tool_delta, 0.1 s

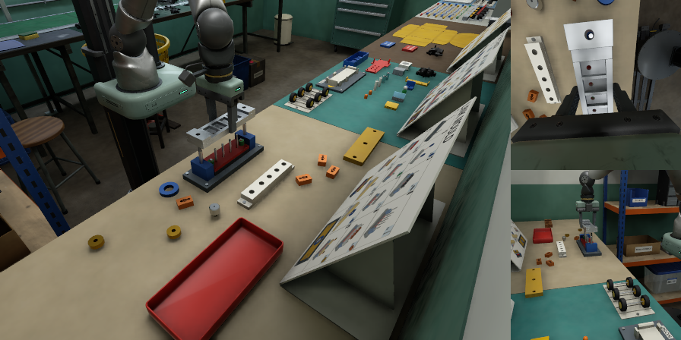R -82 386 671, 1 100 0, -79 0 62, 56. Camera 516, 0 63 78, 100 0 0

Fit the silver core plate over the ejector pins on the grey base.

R500500505500500500490
